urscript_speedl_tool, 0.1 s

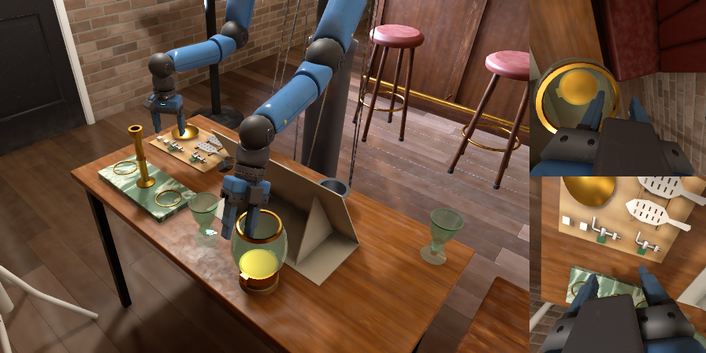R -307 681 1180, 0 100 1, 98 0 -19, 74. L -49 626 639, -17 87 -47, -83 -38 -41, 46. Base. Camera 1551, 1 59 80, 100 -2 0

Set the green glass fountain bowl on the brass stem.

speedl(in_tool([0.000, 0.000, 0.000, 0.00, 0.00, 0.00]), a=5) # right
rq_move(55) # right
speedl(in_tool([0.002, -0.011, 0.004, 0.00, 0.00, 0.00]), a=5) # left
rq_move(238) # left
set_base([0.000, 0.000, 0.00])
